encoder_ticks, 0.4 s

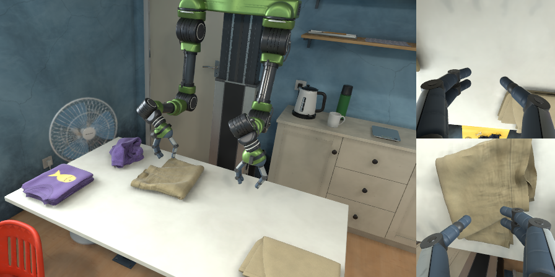R joints 4 -3 108 54 -100 94, 457 -123 113, 10 23 -97, 6 -97 -22, 51, tips 0 -35 145, 12 33 146, -12 34 146. L joints 3 13 100 -40 -105 -107, 533 305 152, 0 -4 -100, 2 100 -4, 51, tips 0 34 146, 12 -33 147, -12 -33 147. Torso joints 678. Base. Camera 1528 537 798, -83 -35 -42, -42 90 7
2089,2012,3277,2666,916,3113,51,0,-35,145,12,33,146,-12,34,146,2078,2192,3186,1598,850,832,51,0,34,146,12,-33,147,-12,-33,147,678,0,0,2048

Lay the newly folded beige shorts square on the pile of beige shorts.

1985,1973,3328,2590,964,3173,51,0,-35,145,12,33,146,-12,34,146,1976,2217,3117,1602,807,959,51,0,34,146,12,-34,147,-12,-33,147,678,0,0,2048
